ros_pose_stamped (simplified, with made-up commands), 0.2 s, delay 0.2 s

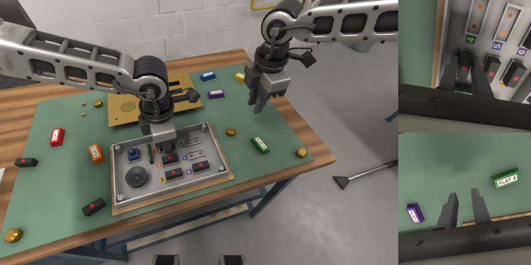R 476 -152 89, 0 0 -100, -95 -30 0, 23. L 383 86 35, 0 0 -100, -95 -30 0, 23. Base. Head 0 53. Camera 114 0 449, 60 0 -80, 0 -100 0
right_pose: {position: {x: 0.4764, y: -0.1515, z: 0.0886}, orientation: {x: 0.806, y: -0.592, z: 0.001, w: 0.001}}
right_gripper: {position: 0.0228}
left_pose: {position: {x: 0.3830, y: 0.0861, z: 0.0354}, orientation: {x: -0.808, y: 0.590, z: 0.001, w: 0.000}}
left_gripper: {position: 0.0228}
base: {forward: 0.0000, left: 0.0000, turn_left: 0.000}
head: {pan: 0.001, tilt: 0.930}

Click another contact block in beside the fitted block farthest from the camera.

right_pose: {position: {x: 0.4763, y: -0.1516, z: 0.0885}, orientation: {x: 0.806, y: -0.592, z: 0.001, w: 0.001}}
left_pose: {position: {x: 0.3826, y: 0.0860, z: 0.0608}, orientation: {x: -0.806, y: 0.591, z: 0.000, w: 0.001}}
base: {forward: 0.0000, left: 0.0001, turn_left: 0.000}
